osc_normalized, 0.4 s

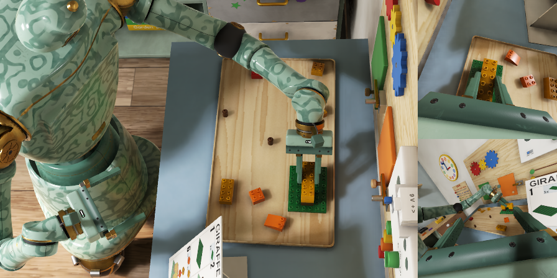R 441 -178 979, 48 88 -7, 86 -48 -16, 110. L 727 135 786, 29 -56 -77, -90 -44 -2, 30. Base. Camera 1046 -554 2356, -33 37 -87, 84 53 -10

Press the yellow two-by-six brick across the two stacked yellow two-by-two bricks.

[0.000, 0.000, 0.000, 0.000, 0.000, 0.000, -1.00, -0.006, 0.013, 0.058, 0.000, 0.000, 0.000, 0.14, 0.000, 0.000, -0.001]
